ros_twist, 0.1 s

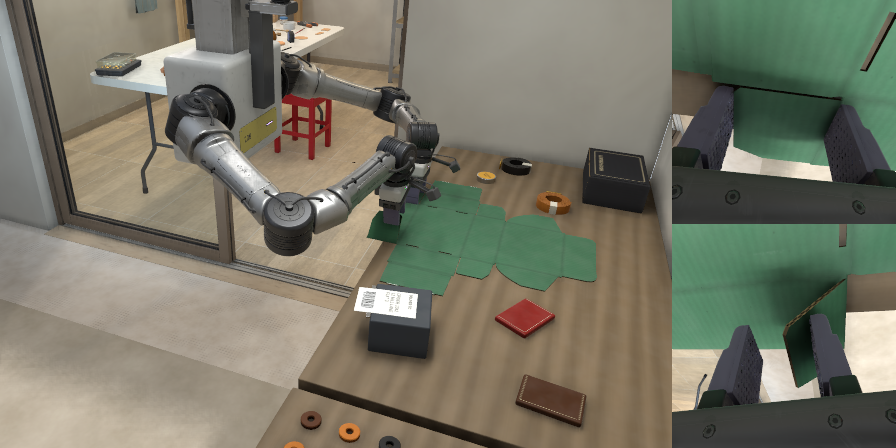R 498 -71 60, 0 18 -98, 0 -98 -18, 39. L 498 153 14, 0 -4 -100, 0 -100 4, 71. Base. Camera 802 -1311 739, -30 82 -49, 93 36 3

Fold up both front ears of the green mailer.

right_twist: {linear: {x: 0.001, y: 0.046, z: -0.052}, angular: {x: 0.10, y: 0.06, z: 0.01}}
right_gripper: {position: 0.039}
left_twist: {linear: {x: 0.000, y: 0.000, z: 0.000}, angular: {x: 0.00, y: 0.00, z: 0.00}}
left_gripper: {position: 0.070}
cmd_vel: {linear: {x: 0.000, y: 0.000}, angular: {z: 0.00}}
